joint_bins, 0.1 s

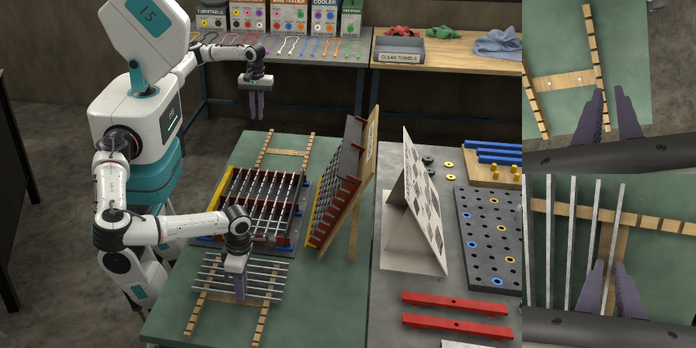R joints 82 73 -93 103 -95 80 35, 422 -397 24, -1 0 -100, -7 -100 0, 17. L joints 93 87 -80 116 96 -101 116, 350 420 162, 0 0 -100, -100 7 0, 18. Torso joints 369. Base. Camera 643 -1403 1082, -13 83 -54, 99 14 -2

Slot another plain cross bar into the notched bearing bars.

128 128 128 128 128 128 128 1 128 128 128 128 128 128 128 36 128 128 128 128
